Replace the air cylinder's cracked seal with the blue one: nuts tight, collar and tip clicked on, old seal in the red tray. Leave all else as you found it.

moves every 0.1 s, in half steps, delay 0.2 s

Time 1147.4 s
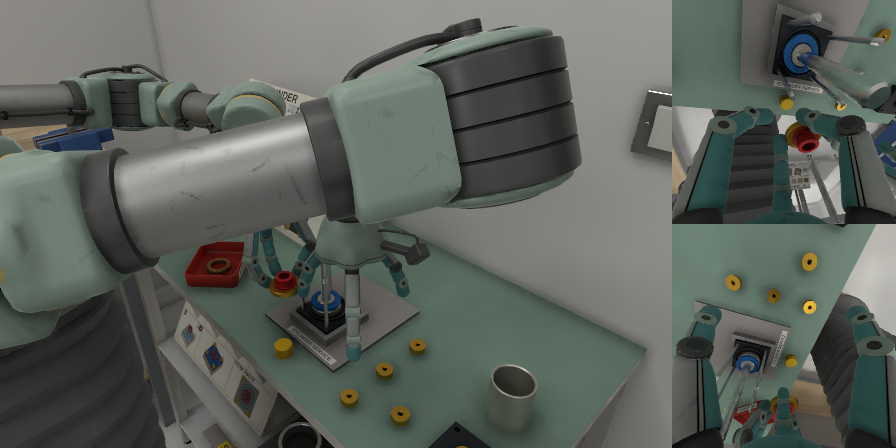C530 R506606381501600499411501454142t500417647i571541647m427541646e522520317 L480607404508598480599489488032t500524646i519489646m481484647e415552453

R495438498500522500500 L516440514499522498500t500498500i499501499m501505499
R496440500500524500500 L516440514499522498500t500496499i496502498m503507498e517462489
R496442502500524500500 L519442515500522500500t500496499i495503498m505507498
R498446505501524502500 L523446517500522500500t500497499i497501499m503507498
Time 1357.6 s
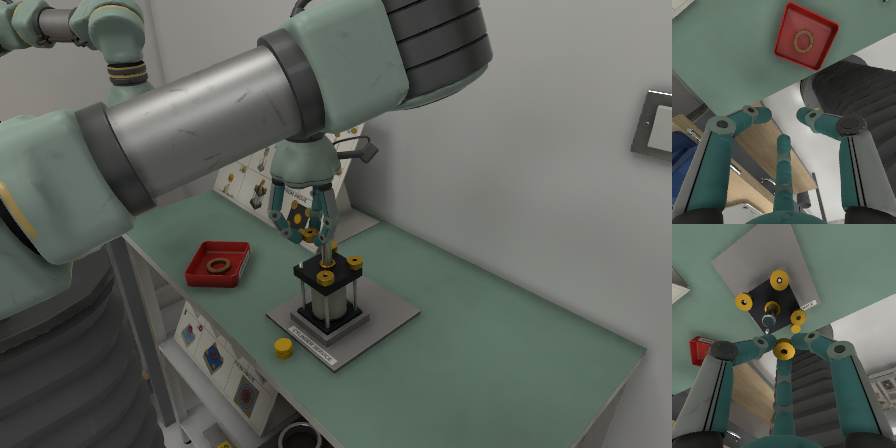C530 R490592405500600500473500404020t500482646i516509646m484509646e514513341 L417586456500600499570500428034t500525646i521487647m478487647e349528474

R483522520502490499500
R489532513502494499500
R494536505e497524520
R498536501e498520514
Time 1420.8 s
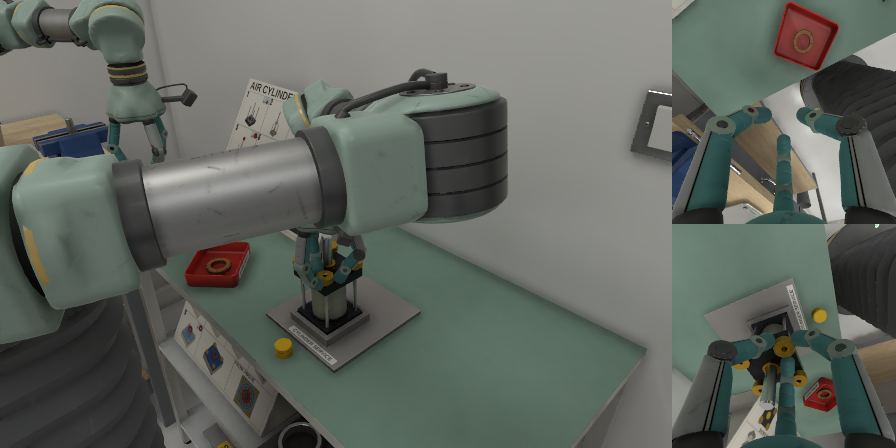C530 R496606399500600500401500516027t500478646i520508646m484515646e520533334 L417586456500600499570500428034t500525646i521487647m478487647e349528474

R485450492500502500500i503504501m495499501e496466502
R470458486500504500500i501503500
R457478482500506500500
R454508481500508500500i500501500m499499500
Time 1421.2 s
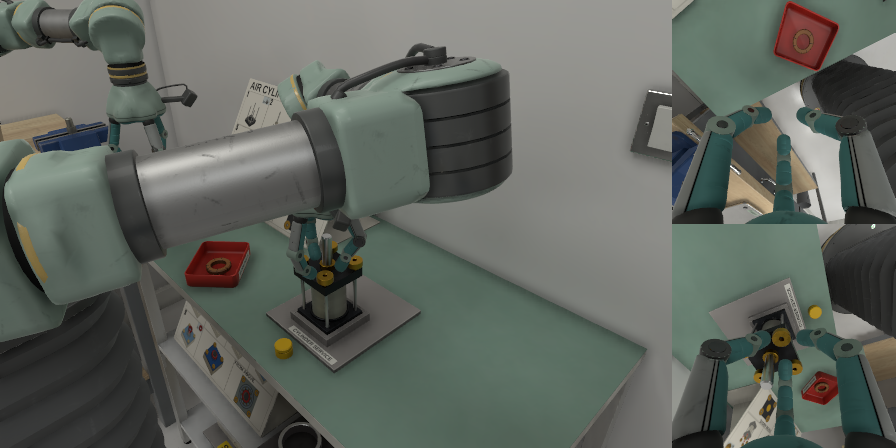C530 R494599398500600500401500517037t500474646i523512647m478514646e520528333 L417586456500600499570500428034t500525646i521487647m478487647e349528474

R458530484500508500500
R466546486500510500500
R471554488500510500500
R477560490500508500500
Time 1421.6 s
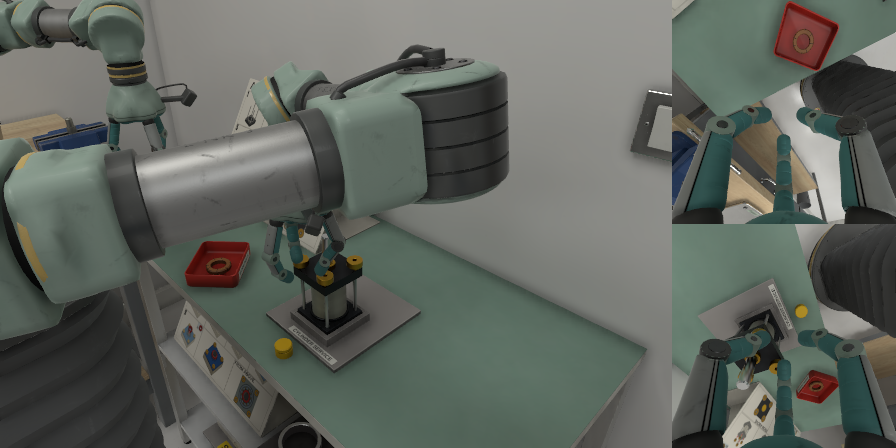C530 R486603396500600500402500522037t500474647i523513646m477513646e520531335 L417586456500600499570500428034t500525646i521487647m478487647e349528474

R477564490500508500500
R478570489500510500500
R478572489500510500500
R479566491500508500500
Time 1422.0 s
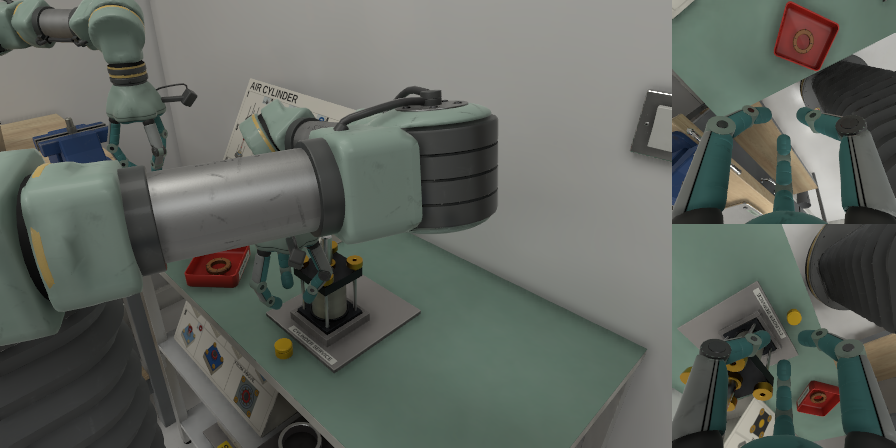C530 R482615394500600500404500527037t500474647i523513646m477513646e520539336 L417586456500600499570500428034t500525646i521487647m478487647e349528474

R482554491500506500500
R487538493500506500500
R493522495
R496510497
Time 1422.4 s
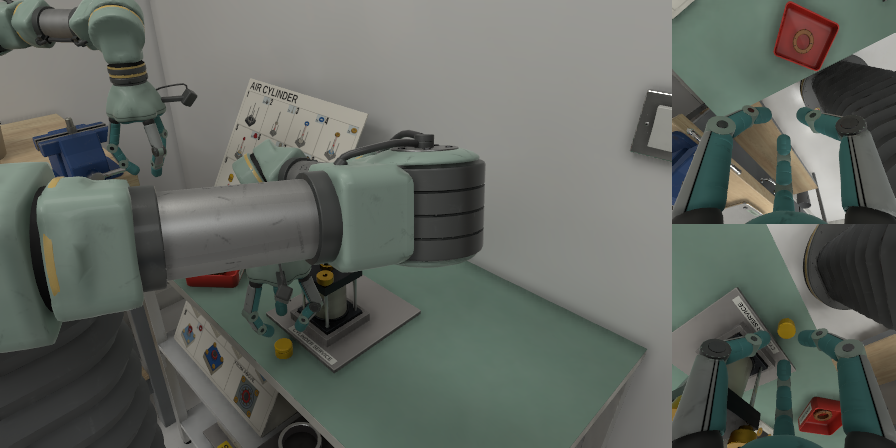C530 R479625393500600500405500532037t500474647i523513646m477513646e519547338 L417586456500600499570500428034t500525646i521487647m478487647e349528474

R498504496
hold
hold
hold
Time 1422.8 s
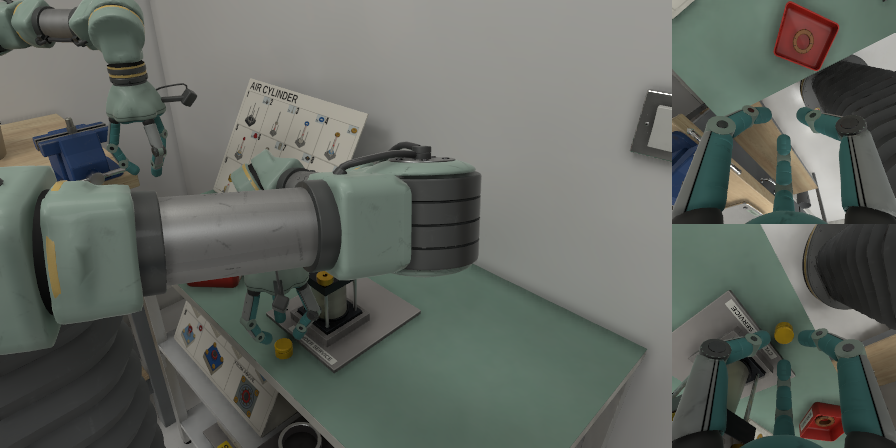C530 R479627393500600500405500533037t500473647i523513646m477513646e519549338 L417586456500600499570500428034t500525646i521487647m478487647e349528474

R499504498
R499512498
R498526496
R500534496
R500536496
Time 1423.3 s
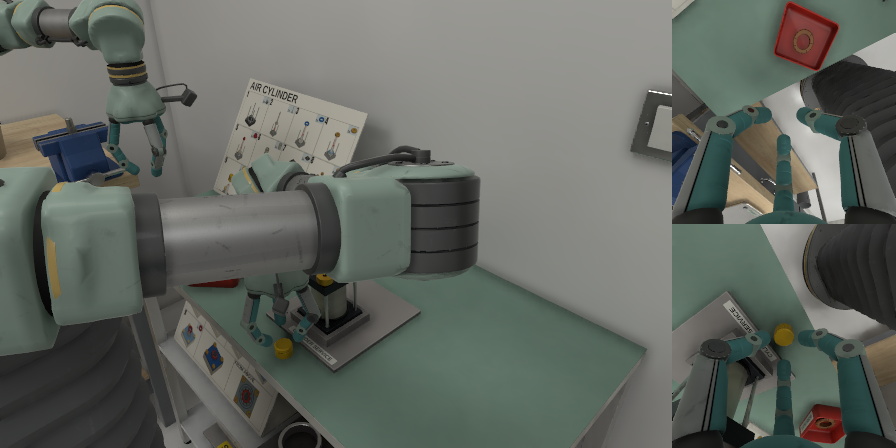C530 R479629393500600500405500533037t500474647i523513646m477513646e518550338 L417586456500600499570500428034t500525646i521487647m478487647e349528474

R500532496e496518505
R498524496
R499514498
hold
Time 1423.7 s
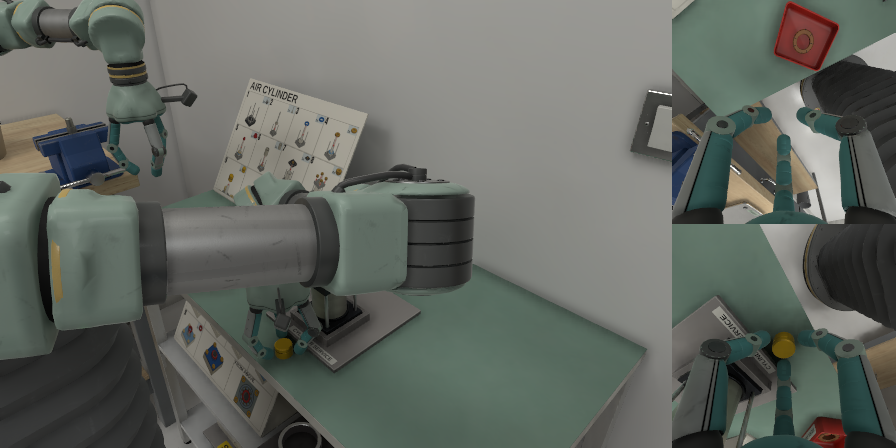C530 R479636392500600499405500533037t500473647i523513646m477513646e518554338 L417586456500600499570500428034t500525646i521487647m478487647e349528474

R499502498
hold
hold
hold
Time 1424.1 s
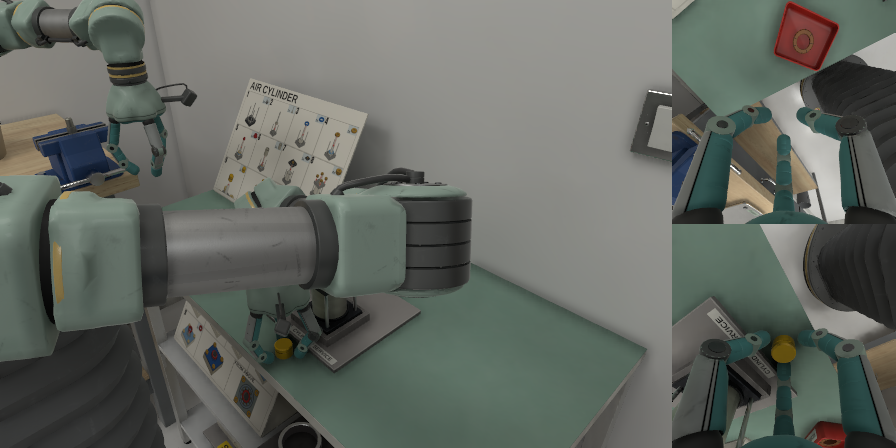C530 R479637392500600500405500533037t500473647i523513646m477513646e517555338 L417586456500600499570500428034t500525646i521487647m478487647e349528474

Rt500504500i497498500m503498500
Rt500505500i496498500m504498500
Rt500505500i496498500
Rt500505500i496498500m504498500
Rt500505500i496498500m504498500
Rt500505500i496498500m504498500
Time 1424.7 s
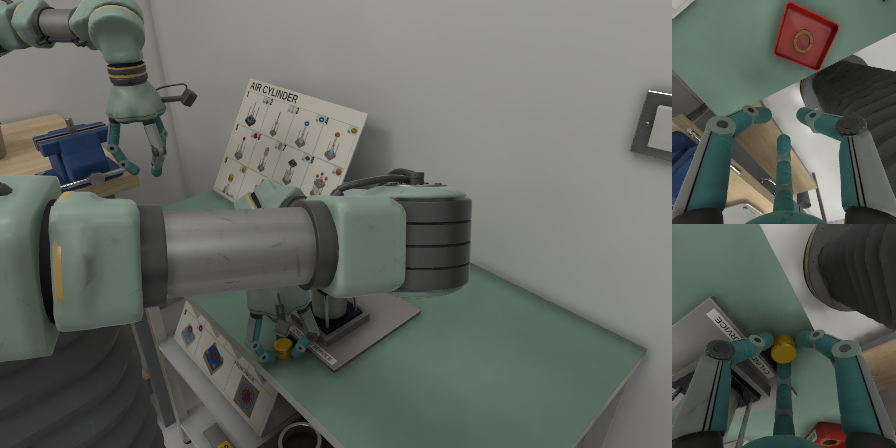C530 R479637392500600500405500533029t500479647i520511647m480511646e517555338 L417586456500600499570500428034t500525646i521487647m478487647e349528474

Rt500501500i499500500m500499500
Rt500508496i490494495m510494495
Rt500516491i480488488m520488488
Rt500521488i474484482m527484482
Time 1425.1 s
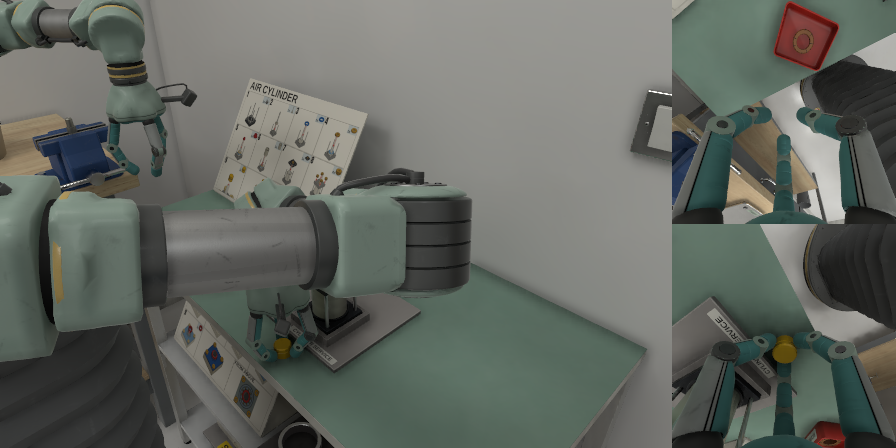C530 R479637392500600500405500533025t500481647i518511647m481511647e518555338 L417586456500600499570500428034t500525646i521487647m478487647e349528474

R501496497i475485483m526485483
R499486498
R499474498m525485484
R500452500
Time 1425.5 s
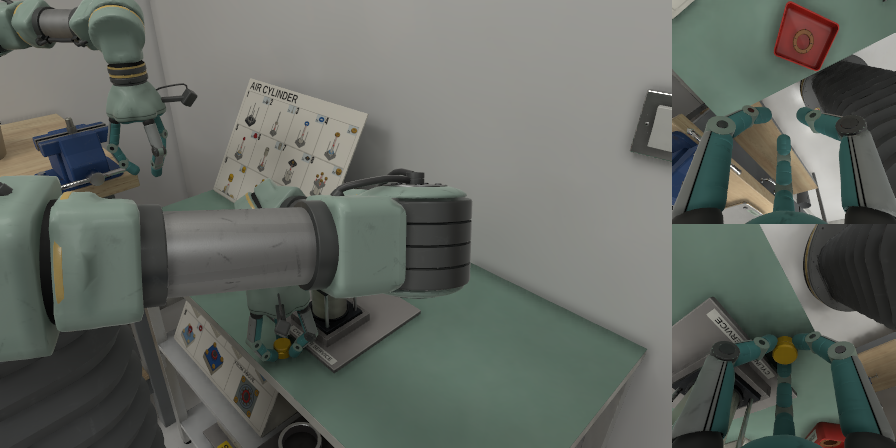C530 R479637392500600500405500533021t500483646i516510646m483511646e518554338 L417586456500600499570500428034t500525646i521487647m478487647e349528474

R503436501
R506424503
R506420503
R507418505
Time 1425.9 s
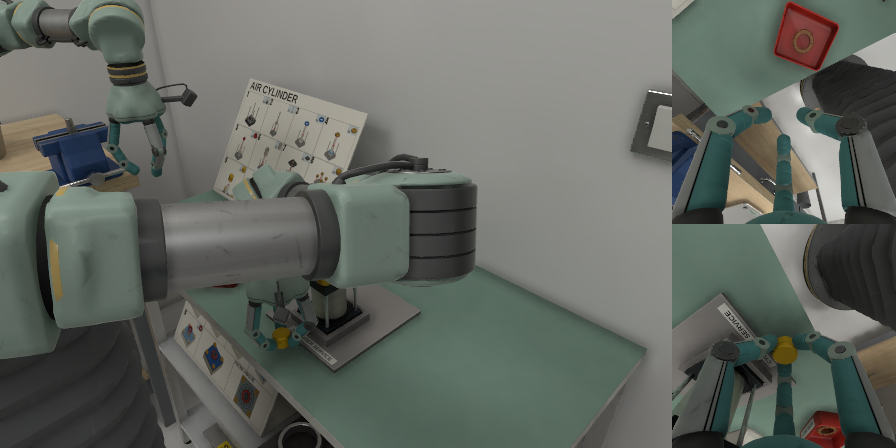C530 R479628393500600500405500533021t500483646i516510646m483511646e519548338 L417586456500600499570500428034t500525646i521487647m478487647e349528474

R507418505
R510410506
R511402508
R511404508
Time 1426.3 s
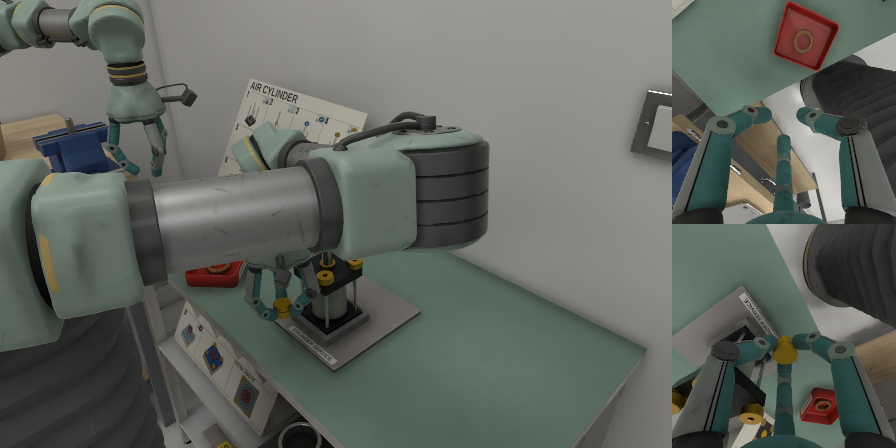C530 R481614394500600500405500533021t500483646i516510646m483511646e520539337 L417586456500600499570500428034t500525646i521487647m478487647e349528474

R509410509
R511420508
R512424510e495448498
R515430512e492450502
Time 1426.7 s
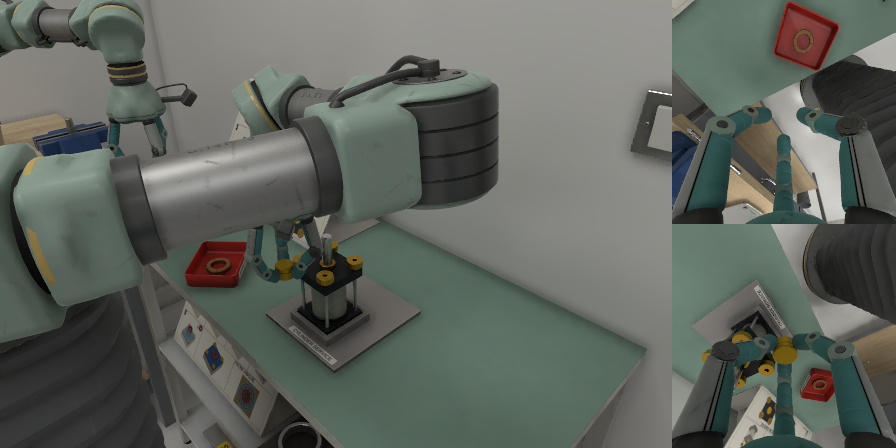C530 R483598396500600500405500533021t500483646i516510646m483511646e519528336 L417586456500600499570500428034t500525646i521487647m478487647e349528474

R521436518
R532454526
R540470533
R544486536
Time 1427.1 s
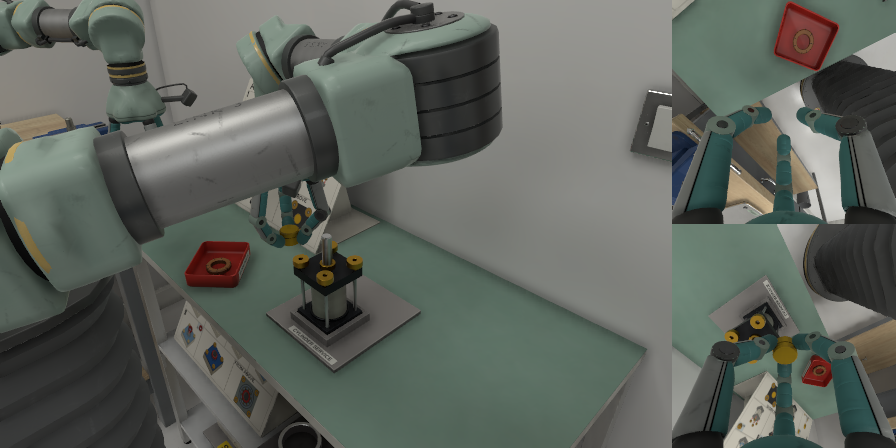C530 R486586399500600500405500533021t500483646i516510646m483511646e518520337 L417586456500600499570500428034t500525646i521487647m478487647e349528474

R545494538
R541506535502500499500
R534518527
R522530516
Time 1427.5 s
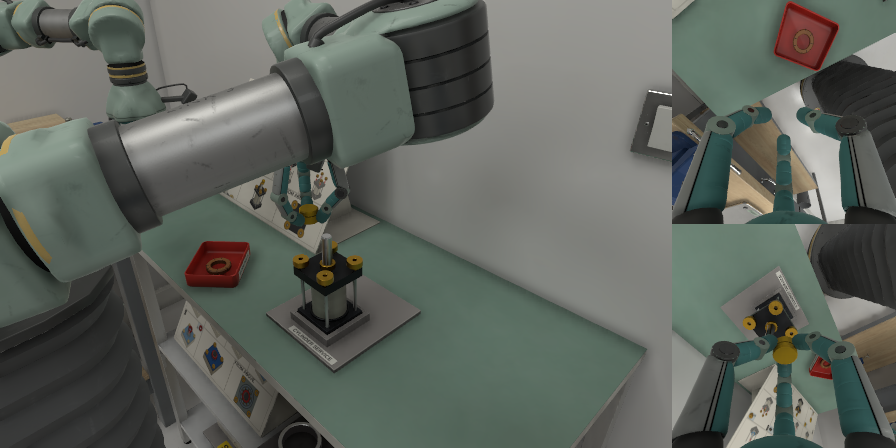C530 R493584406500600499405500533021t500483646i516510646m483511646e516519340 L417586456500600499570500428034t500525646i521487647m478487647e349528474

R510536506
R503532501
R499522498
R498512496
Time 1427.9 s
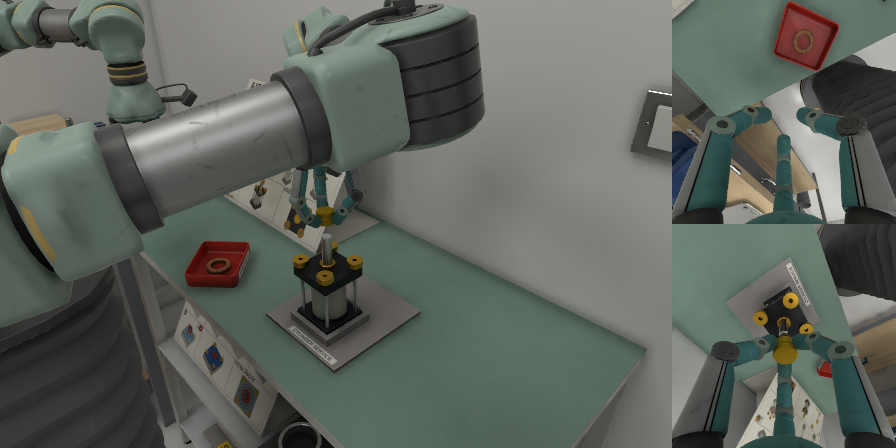C530 R497589409500600500405500533021t500483646i516510646m483511646e516523342 L417586456500600499570500428034t500525646i521487647m478487647e349528474

R498506496
hold
hold
hold
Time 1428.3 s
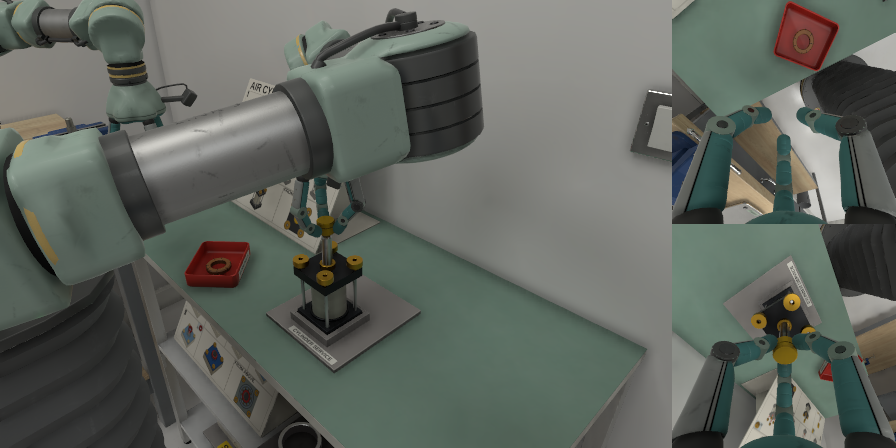C530 R497592409500600500405500533021t500483646i516510646m483511646e517524342 L417586456500600499570500428034t500525646i521487647m478487647e349528474

hold
R500500496
R502502495
R502504495
R502506495
R500510496
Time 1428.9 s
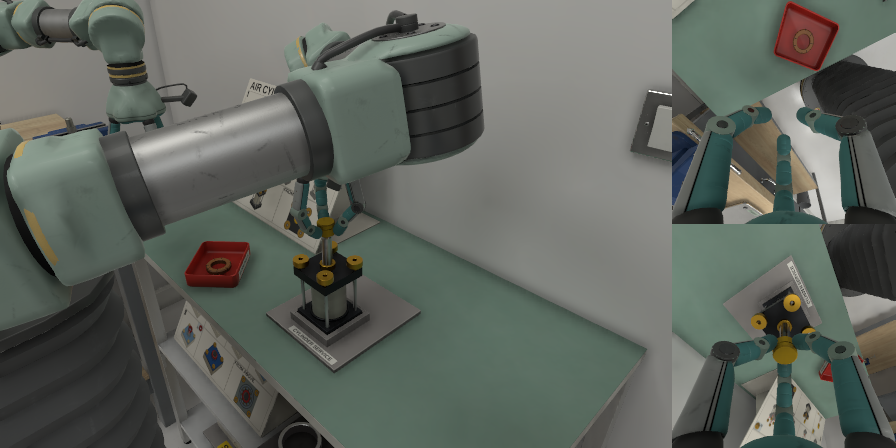C530 R497592409500600500405500533021t500483646i516510646m483511646e517525341 L417586456500600499570500428034t500525646i521487647m478487647e349528474

R500512496
R499514498
R501512497
R500512496
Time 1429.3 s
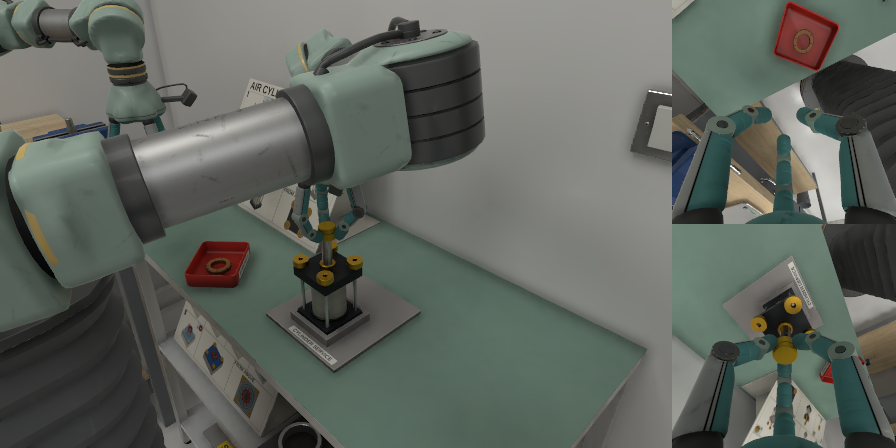C530 R497594409500600500405500532021t500483646i516510646m483511646e517526341 L417586456500600499570500428034t500525646i521487647m478487647e349528474

R500512496t500518490i475486484m525484483
R502514495
R502516495
R502518495
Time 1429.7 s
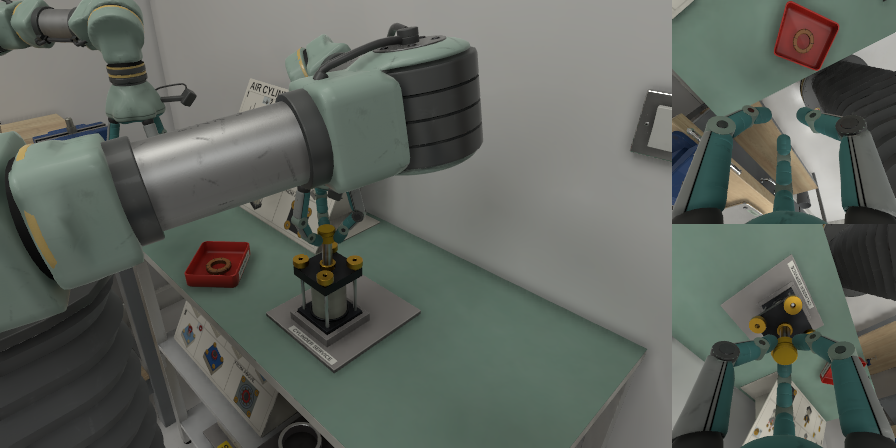C530 R497596409500600500405500533021t500483646i516510646m483510646e517527342 L416586456500600499570500428034t500525646i521487647m478487647e349528474

hold
R502512495
R502512495
hold
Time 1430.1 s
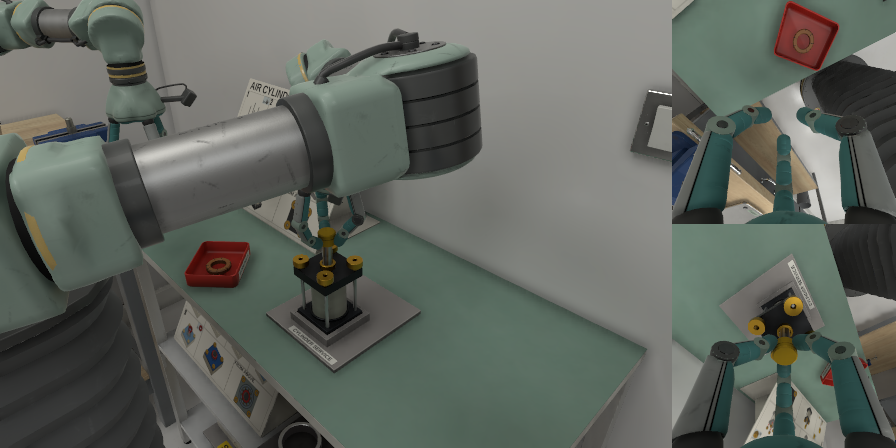C530 R497597409500600501405500533021t500483645i516510645m483510645e517528342 L416586456500600499570500428034t500525646i521487647m478487647e349528474

hold
R502508495
R502504495
R502500495
R500496496
R500490496
R500486496
R500484496
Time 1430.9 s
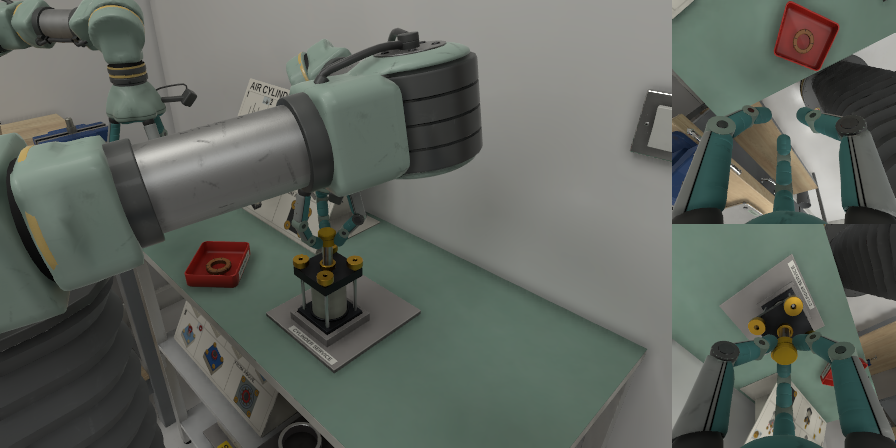C530 R497597409500600500405500533021t500483645i516510646m483510646e517528342 L417586456500600499570500428034t500525646i521487647m478487647e349528474

R500482496
hold
R500488496
Ri476485484m526486483
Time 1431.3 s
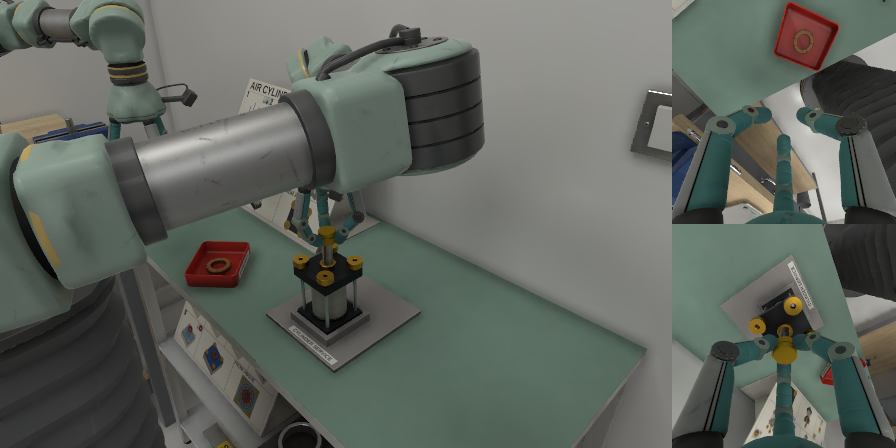C530 R497595409500600500405500533021t500483645i516510646m483510646e517526341 L417586456500600499570500428034t500525646i521487647m478487647e349528474

R501492497
hold
hold
hold
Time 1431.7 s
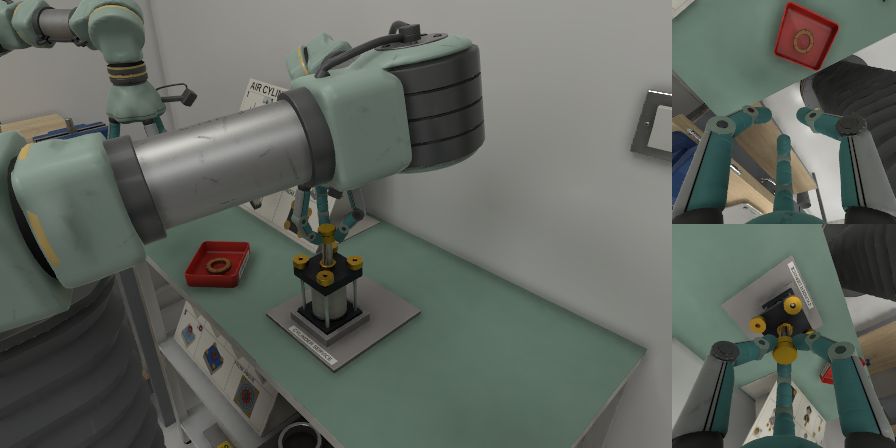C530 R497595409500600500405500533021t500483645i516510646m483511646e517526341 L417586456500600499570500428034t500525646i521487647m478487647e349528474

R500496496
R500500496
R500504496
R500506496
R500506496
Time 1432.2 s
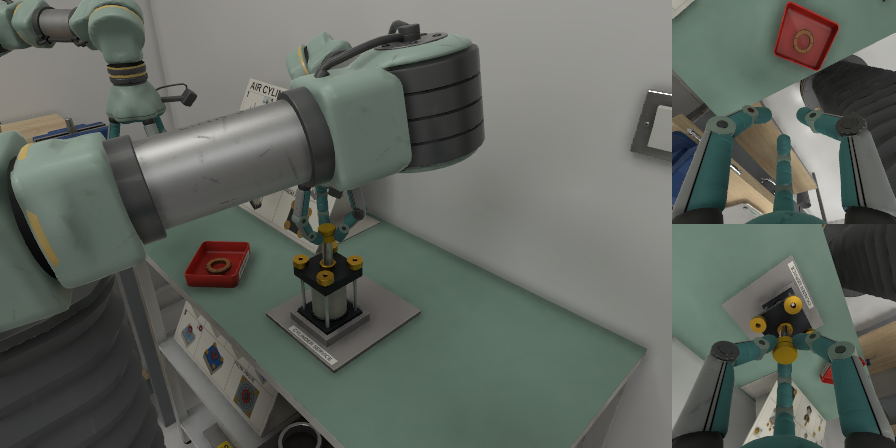C530 R497595409500600500405500533021t500483645i516510646m483511646e517527341 L417586456500600499570500428034t500525646i521487647m478487647e349528474

R500504496
hold
hold
hold
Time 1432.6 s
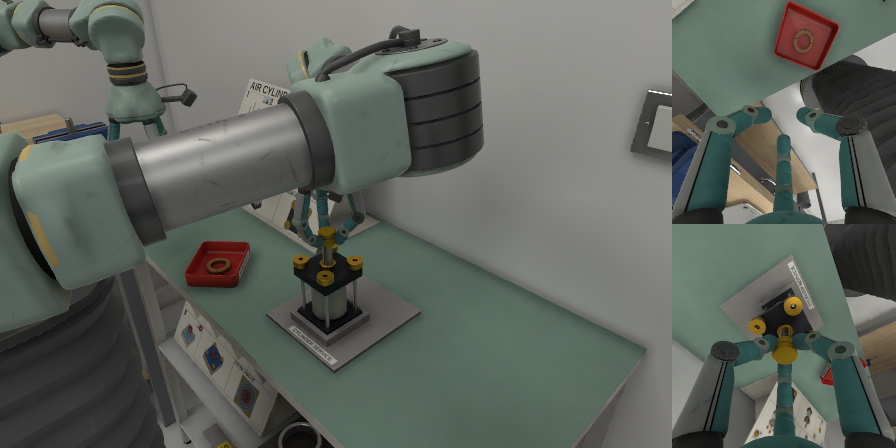C530 R497596409500600500405500533021t500483645i516510646m483511646e517527341 L417586456500600499570500428034t500525646i521487647m478487647e349528474

Rt500514493i481489489m520488488 Lt500504500i504498500m497498500
R500494496t500505498i493496497m507496497 Lt500512500i511494500m489494500
Rt500499500i501500500m499500500 Lt500520500i518490499m482490499
R501492497t500498500i502501500m499501500 Lt500525500i522487500m478488500
R501484497t500497500i502501500m498501500 Lt500526500i524486500m476486500
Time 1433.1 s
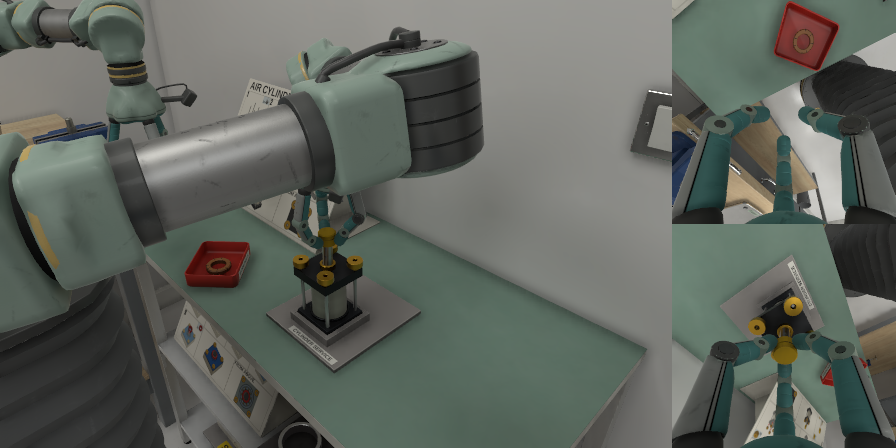C530 R497596409500600500405500533023t500482646i517510646m482511646e517527341 L417586456500600499570500428048t500533647i528484647m472484647e349528474

R500474496t500496500i503502500m497501500 Lt500526500i524486500m476486500
R498460488500504500500t500487501i511506500m489506500 Lt500526500i524486499m476486499
R498452479500508500500t500479501i517510500m482510500 Lt500519500i518489499m482489499
R498456465500512500500t500474500i522512500m478512500 Li511494499m489494499
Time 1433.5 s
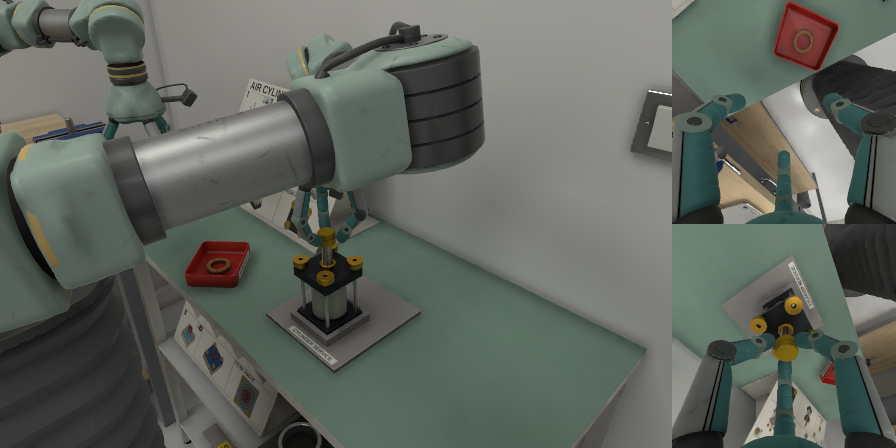C530 R498594409500600500405500533031t500478646i520512646m479513646e517525341 L417586456500600499570500428115t500566647i556468647m444467648e349528474

R499468455500516500500t500473500i524513500m476513500 Lt500505500
R497482447500518500500t500473500i525514500m476513500 Lt500502500
R498490445500520500500t500475500i525514500m476514500
R498494436500522500500t500478500i522513499m479512499
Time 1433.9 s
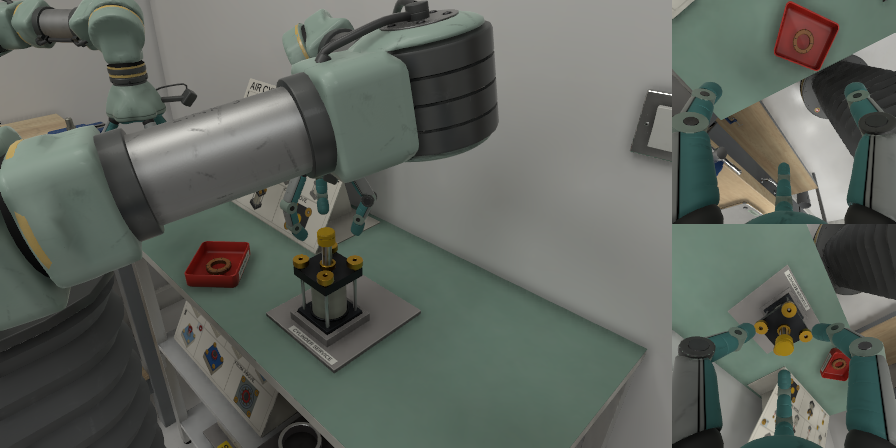C530 R497587403500600500408500540090t500447647i545526647m454527647e519522334 L417586456500600499570500428142t500582647i571459646m429459646e349528474

R499496428500526500500
R497496420500528500500t500491499
R498496418498530501500
R498496422498528501500
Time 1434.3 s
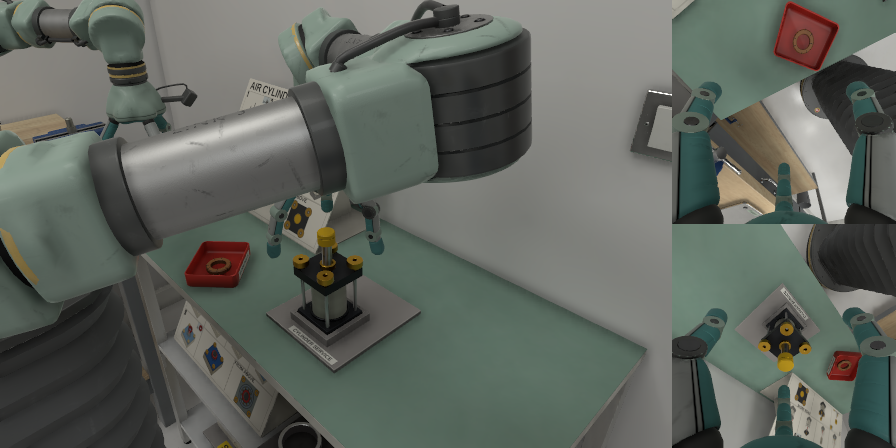C530 R498586392501600500415500553142t500421647i571541646m429541646e522522324 L417586456500600499570500428142t500582647i571459646m429459646e349528474

R498496431498524501500
R498498445500520500500
R497498456500516500500t500501500
R498498470500512500500
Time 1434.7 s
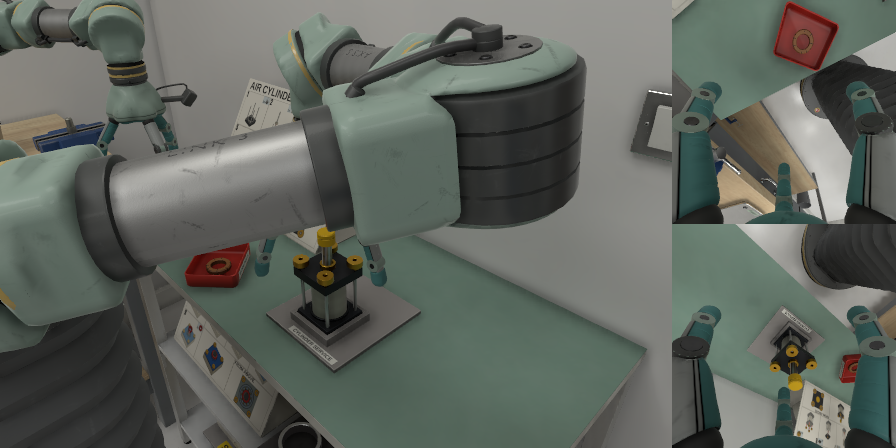C530 R497586379500600500425500566142t500417646i572541646m429541646e524523312 L417586456500600499570500428142t500582647i571459646m429459646e349528474

R498498479
hold
hold
hold
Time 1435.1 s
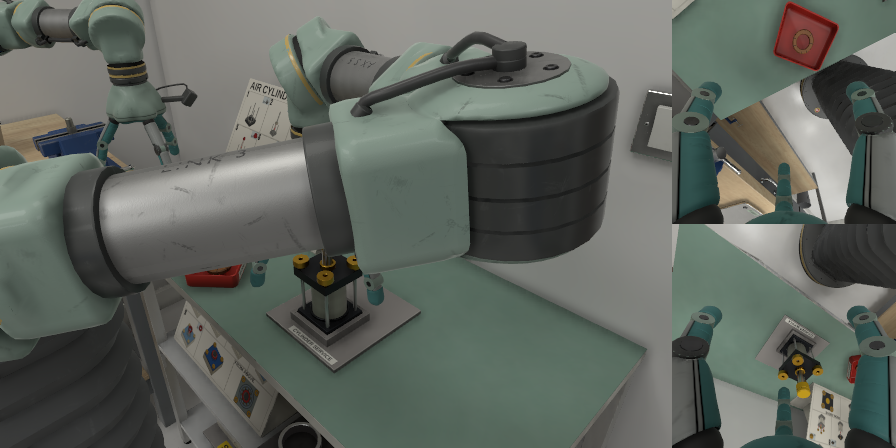C530 R497586374501600500430500571142t500418646i572541646m429541646e524524308 L417586456500600499570500428142t500582647i571459646m429459646e349528474

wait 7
R498498496500502500500
hold
hold
hold
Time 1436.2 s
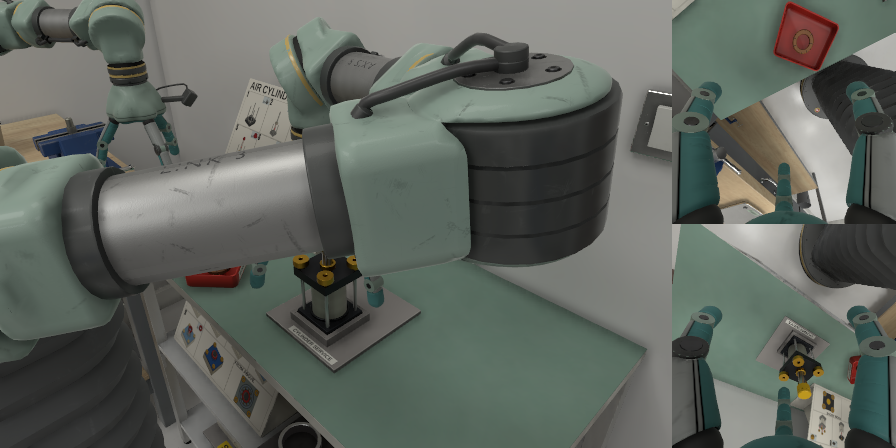C530 R497586373500600500430500572142t500418646i572541646m429541646e524524308 L417586456500600499570500428142t500582647i571459646m429459646e349528474

hold
hold
hold
hold
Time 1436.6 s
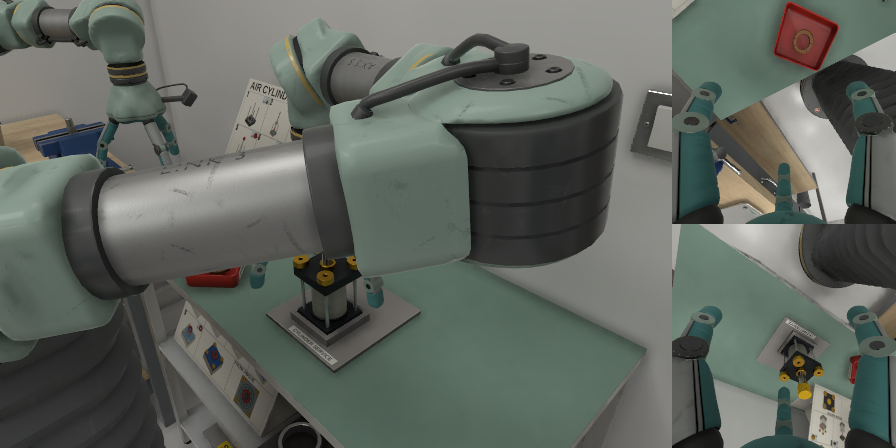C530 R497586373500600500430500572142t500418646i572541646m429541646e524524308 L417586456500600499570500428142t500582647i571459646m429459646e349528474

done
